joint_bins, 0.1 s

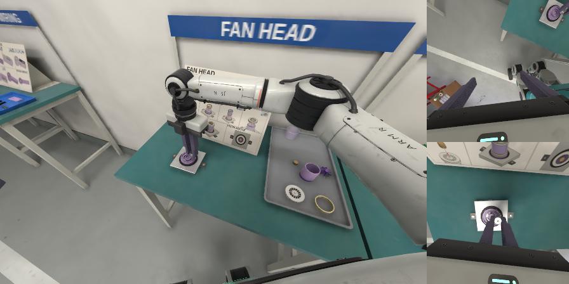R joints 91 5 -92 67 -88 89 -78, 516 5 862, -1 0 -100, -64 -77 1, 19. L joints 9 122 17 117 131 -96 32, 304 357 1085, 0 0 -100, 0 -100 0, 128. Torso joints 301. Base. Head -10 45. Camera 150 -14 1273, 70 -12 -71, -17 -99 0

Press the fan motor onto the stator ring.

127 123 127 121 127 127 126 0 128 128 128 128 128 128 128 255 128 128 128 128 128 128
